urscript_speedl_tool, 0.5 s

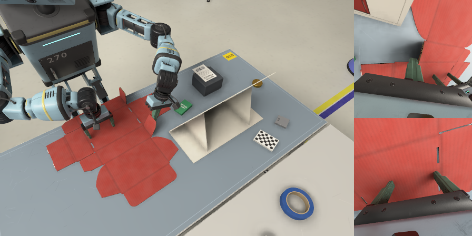R -343 864 591, 0 100 0, -81 0 -58, 104. L -101 824 629, -30 93 -22, -75 -37 -54, 0. Base. Camera 879, 0 80 61, 100 0 0

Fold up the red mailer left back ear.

speedl(in_tool([0.000, 0.000, 0.000, 0.00, 0.00, 0.00]), a=5) # right
rq_move(14) # right
speedl(in_tool([-0.001, 0.149, 0.089, 0.29, 0.00, 0.00]), a=5) # left
rq_move(254) # left
set_base([0.000, 0.000, 0.000])
